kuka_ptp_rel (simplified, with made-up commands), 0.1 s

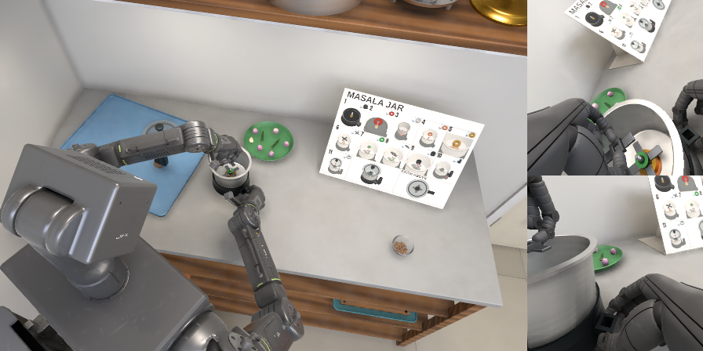R joints 29 5 -64 75 -11 -40 109, 524 131 24, 18 68 -71, 97 -25 0, 16, tips 13 23 104, 20 52 105, 5 52 106, -8 36 47, -18 35 43. L joints 31 44 -41 104 35 -65 28, 543 207 114, 1 0 -100, -97 24 -1, 6, tips 14 -26 90, 15 -50 91, 5 -37 54, -9 -35 48, -18 -35 44. Torso joints 796. Base. Camera 43 -269 1082, 45 31 -83, 62 -78 5

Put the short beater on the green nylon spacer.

R: GRIP(1.2)
L: PTP_REL {A1 -0.60, A2 -0.49, A3 -0.31, A4 -1.22, A5 -0.67, A6 1.34, A7 -0.22}
L: GRIP(0.0)
